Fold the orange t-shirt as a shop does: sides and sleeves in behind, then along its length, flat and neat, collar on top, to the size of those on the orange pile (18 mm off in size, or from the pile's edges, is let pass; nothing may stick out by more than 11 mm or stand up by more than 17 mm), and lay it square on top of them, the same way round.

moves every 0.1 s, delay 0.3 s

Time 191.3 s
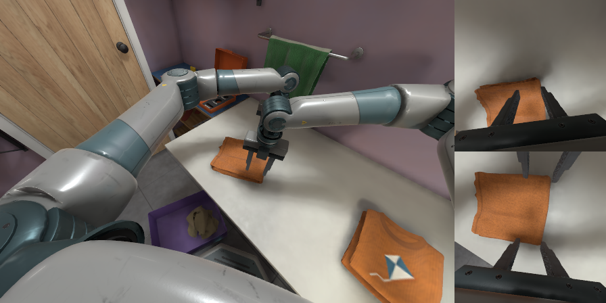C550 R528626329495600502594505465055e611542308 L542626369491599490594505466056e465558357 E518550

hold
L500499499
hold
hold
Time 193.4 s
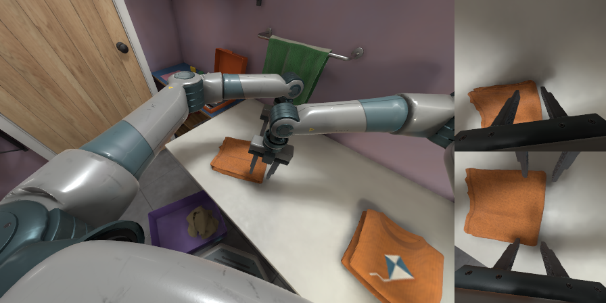C551 R531630328493600502594507465055e615545305 L545630368490599493594507466056e469559356 E518550

R500514500501500502500 L499514499501500501500
R499511499 L499511499
R499508499 L499508499
hold
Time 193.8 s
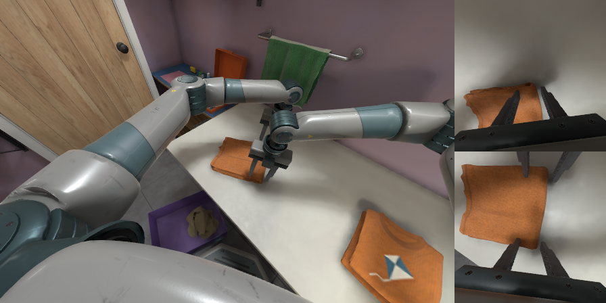C550 R531635328491600503594509466055e616550305 L545635368488599493594509466056e470562355 E518550

hold
hold
hold
R499500500 L499500499
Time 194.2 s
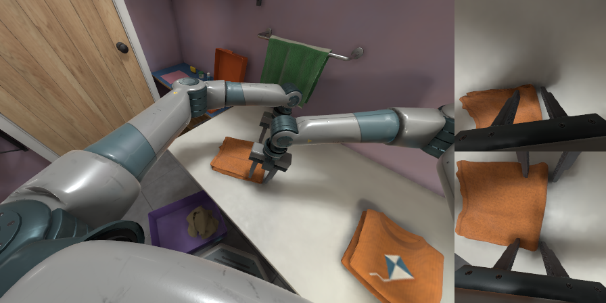C550 R531638328490599503594511466055e617552304 L545639368487599494594510466056e470563355 E518550

R499501500 L499501499
L499503499
R499501499 L499504499
R499501499500500500496 L498504499500500501495
R498501500 L497504499
R497501500500500500494 L496503499500500500494
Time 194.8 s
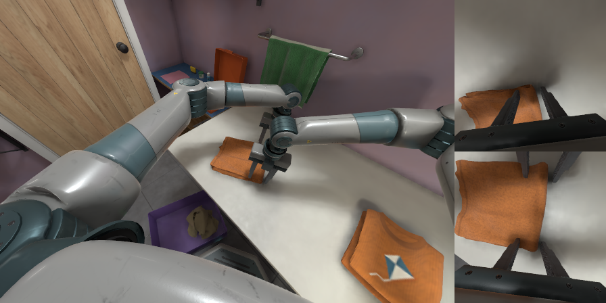C550 R531639328490599503594511466055e617552304 L545639368487599494593510466056e470564355 E518550

R496500501 L496502500
R495500501500500500493 L495502500500500499494
R495500501 L495501500
R496501501500500500495 L495502500500500500493
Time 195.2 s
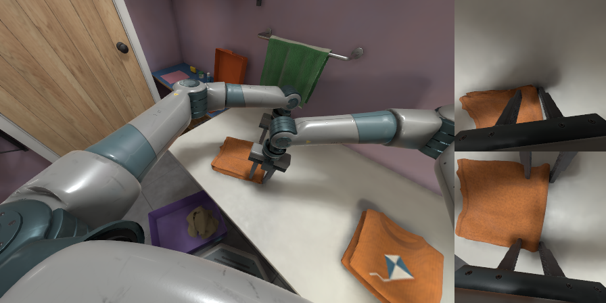C550 R530639328490599503594511466046e617553305 L544640368486599494593511466046e470564355 E518550

R496501501 L495502501
R496501501500500500495 L495502500499500500496
R496501500 L495502501
R495501500500500500495 L495502500499500500494
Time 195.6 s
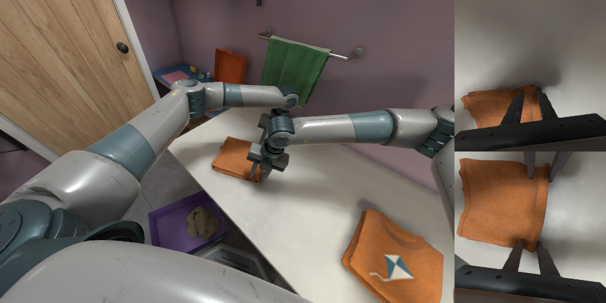C550 R529640329490599503594511466034e616553305 L543640369487599494593511466033e469564355 E518550

R495501501 L495502501
R495501501500500500494 L495502500500500500495
R496501501 L495502501
R496501500500500500494 L495502500500500499494
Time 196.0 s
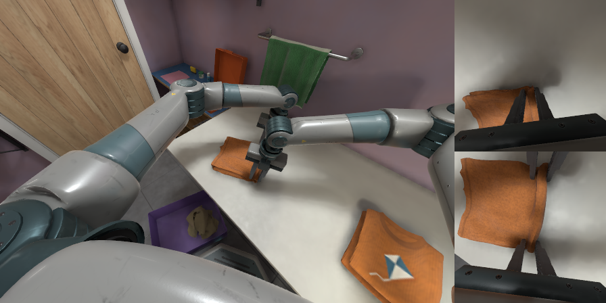C550 R528640330489599503594511466025e615554306 L542640369486599494593511466024e468564356 E518550

R496501500 L495502501
R496501500500500499495 L495502501500500499495
R496501500 L495503501
R496502500500500500495 L496503500500499500494
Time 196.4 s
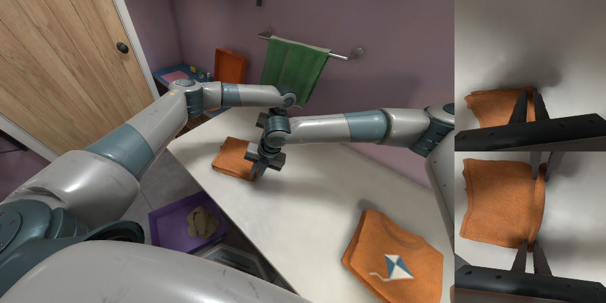C550 R527640330489599503593511466014e614554307 L541640370486599494593511466015e467564356 E518550

L496502500500499500494
hold
L498503500
L498503500
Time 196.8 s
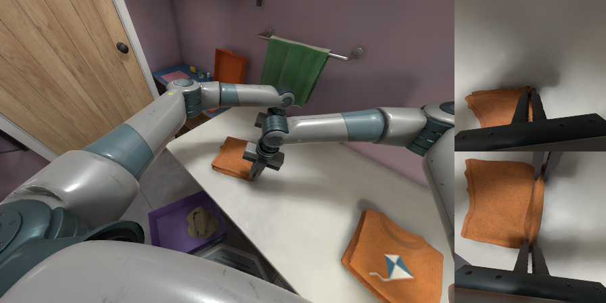C550 R526640330490599504594511466008e612554308 L540640370487599494594510466008e466565356 E518550

hold
R500502499
L498502500
hold
R499502499 L498503500
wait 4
R499499499499501499500 L498499500500501500500
R499496499 L497494500
R498491499499501498500 L497490500
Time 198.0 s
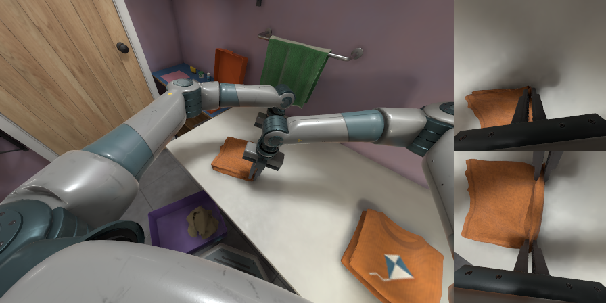C550 R525640331489599504594511467008e612554308 L540640370487599494594510466008e466565356 E518550

R498488499 L497486500
R497483499 L497482500499500499500
R497481500499500499500 L497480500499500498500
R497478500 L497478500
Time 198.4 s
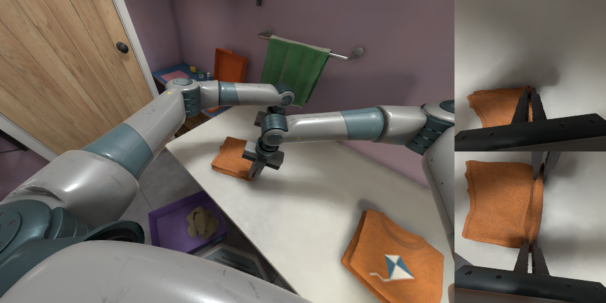C551 R525638330491600503593510466008e612553308 L539639370487599494593510466008e465564356 E518550

R497477501499500498500 L497477500499500498500
R496476500 L497475500499500498500
R496474500499500498500 L496474500499500497500
R496473501 L496472501499500496500
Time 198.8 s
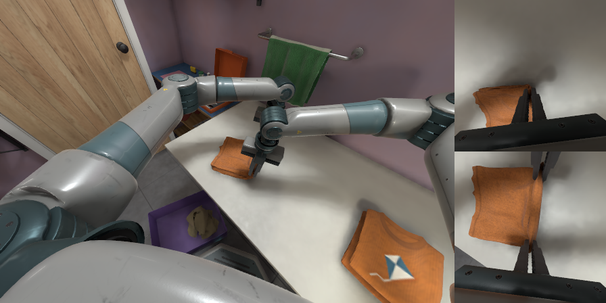C551 R525633330492600502593508466008e610549308 L539633370488599493594508466008e463561357 E518550

R495471501499500498500 L495471501499500496500
R494470501 L495470501498500495500e486487502
R494470501499500498500 L494470501498500495500e486486503
R493469501499500498500e491478502 L494469501498500494500
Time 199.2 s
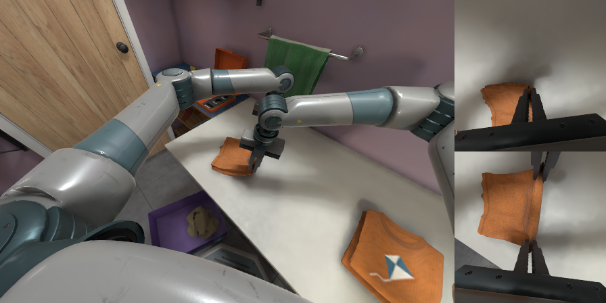C551 R523625331494600502594506465008e609544309 L538625371492599492594505466008e460558358 E518550

R494469501 L494469501498500494500
R494468501500500498500 L494467502498500494500
R494468501500500498500 L495467501498500494500
R495469500 L495468501498500494500
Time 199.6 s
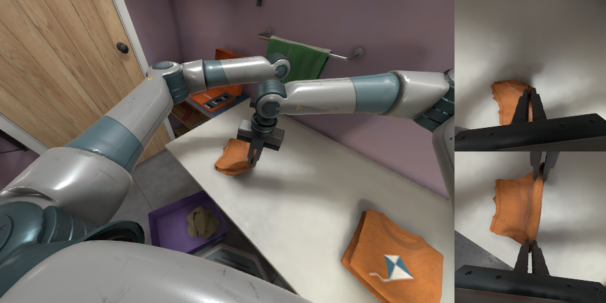C551 R522616332496600501594504466008e606538310 L536616371497599490594499466008e456553358 E518550

R496468501499500498500 L496469500498500494500
R497469500 L497469500498500494500
R498469500 L498470499498500494500
R499471499 L499470499498500495500
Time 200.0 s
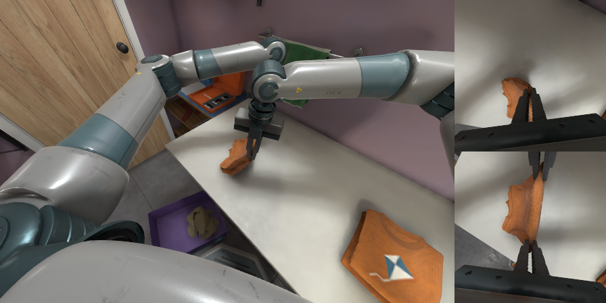C551 R520606332498600501594502466008e603531310 L534606372504599488594492466008e451550359 E518550

R500472499500500499500 L501472499498500495500
R501473498 L502473498498500496500
R502475498 L502475498498500496500
R502476498 L502476498
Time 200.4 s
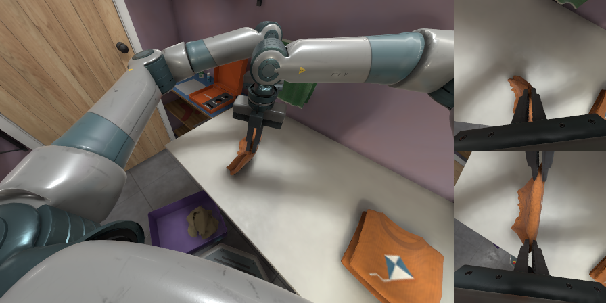C551 R519597333499600500594501466008e601525309 L534597372510598486593486466008e447547359 E518550

R502478498 L502477498499500497500e500490499
R502480498 L502479498499500497500e499491499
R502482498499500499500 L502481498499500497500e499491499
R502484498 L501484498
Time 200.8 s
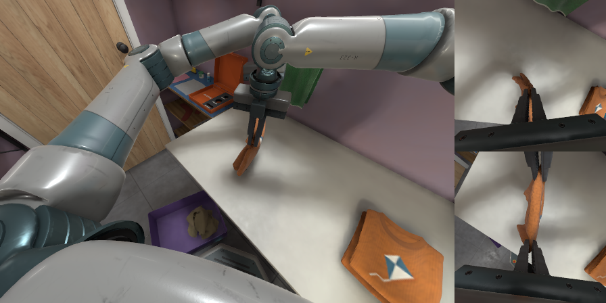C551 R520589332500600500594500466008e601520308 L534589372514598484592481466008e446544359 E518550

R501486498 L501486499499500498500
L501490499
hold
hold
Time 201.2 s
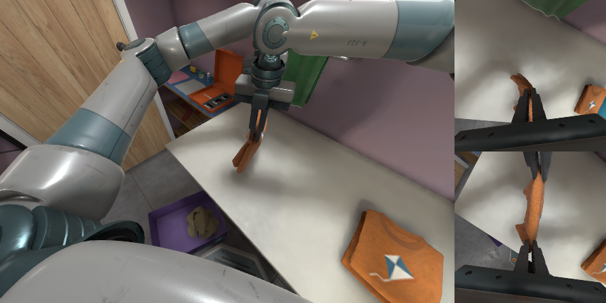C551 R520584332500600499594499466008e601517307 L535584372516597483592479467008e446541359 E518550

hold
R500499499
hold
hold
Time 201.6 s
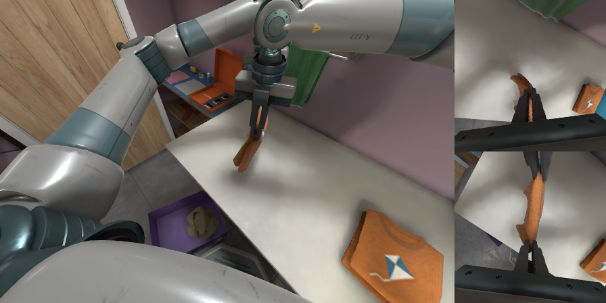C551 R520582332501600499594499466008e601516307 L535582372517597482592478467008e446540359 E518550

hold
hold
hold
R502498496501499500500 L501498496501499499500
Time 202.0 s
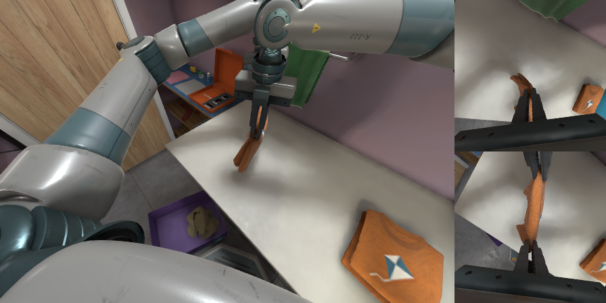C551 R520582332501600499594499466008e601516307 L535582372517597482592478467008e446540358 E518550

R505497493501498500500 L502497494
R507496490501497500500 L502496491501498499500
R509496487500497500500 L503496489500497500500
R510497486500496500500 L504496488500496500500
R511497485499496500500 L505496487499495500500
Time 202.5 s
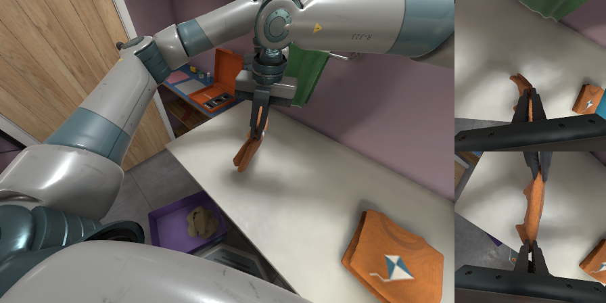C551 R521582332501600500594499467008e601515306 L535582371518597483592477467008e445540358 E518550

R512497483499495499500 L505496486500495500500
R513496482499494499500 L505496484499494500500
R514496480499494499500 L505496483500494500500
R515496480499493499500 L505496482499494500500
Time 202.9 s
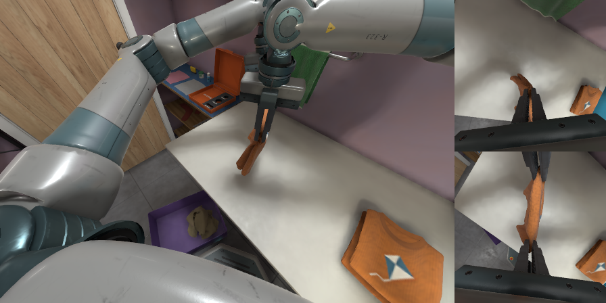C551 R524581328501600500595499470008e605515304 L536581368518597483593478471008e445539358 E518550

R516497479499493499500 L506496482500493500500
R517497478499492498500 L507496481499493500500
R518496478499492498500 L507496480499492500500
R519496477499492498500 L507496479499492500500
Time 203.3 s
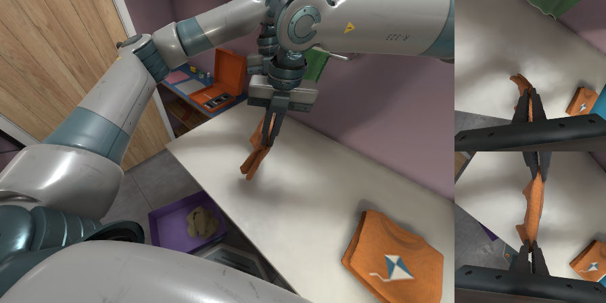C550 R528580323502600499597498476008e609515302 L538580363519597484595478477008e445539358 E518550

R520496478499491498500 L507496479499491500500
R521497477499491498500 L507497479500491500500
R522497478499490498500e518499486 L508497479500490499500
R522497478499490497500 L508497479500490499500
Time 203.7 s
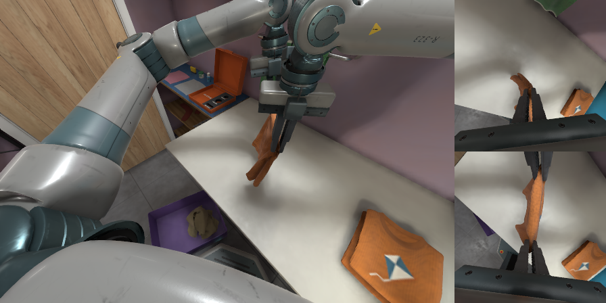C550 R534579316503600499599496485008e614514299 L540579358520597485596478485008e445538358 E518550

R523497479499490497500 L508497479499490499500
R523498479499490497500 L508497479499490500500e506494499
R523498480499490498500 L508498480499490500500e506494499
R522498481499490498500 L509498480499491500500e506494499
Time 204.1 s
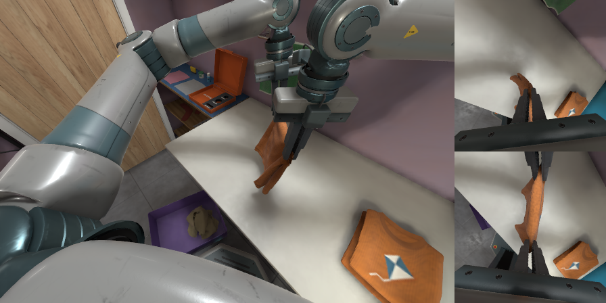C550 R540578310506600498600494495008e619514294 L542578351522597487597477495008e446537358 E518550

R522498481499491497500 L508498481499491500500
R521498482499491497500 L508498482499491500500
R520498484500491497500 L507498483500491500500
R519499485500491498500 L506498484500491500500
